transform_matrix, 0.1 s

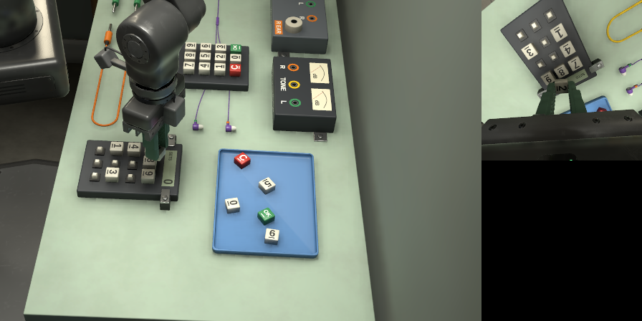R 290 -341 78, 0 0 -100, 65 76 0, 20. Camera 167 -1155 954, 21 64 -74, 97 -26 5
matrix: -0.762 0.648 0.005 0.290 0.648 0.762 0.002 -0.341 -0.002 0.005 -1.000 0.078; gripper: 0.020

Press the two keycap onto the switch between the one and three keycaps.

matrix: -0.463 0.886 0.005 0.268 0.886 0.463 0.002 -0.332 -0.001 0.005 -1.000 0.077; gripper: 0.000
